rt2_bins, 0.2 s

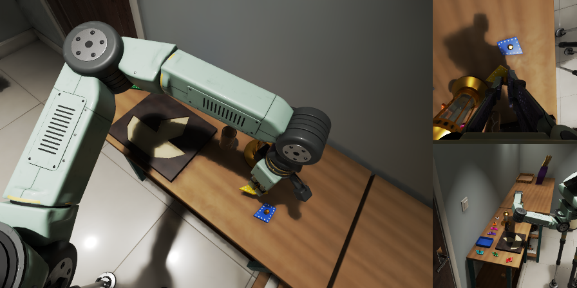R 510 -356 73, 0 0 -100, -79 61 0, 10. Base. Camera 304 -237 603, 48 2 -88, 23 -97 10

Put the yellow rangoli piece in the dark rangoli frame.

0 128 128 129 128 128 128 242 128 128 128
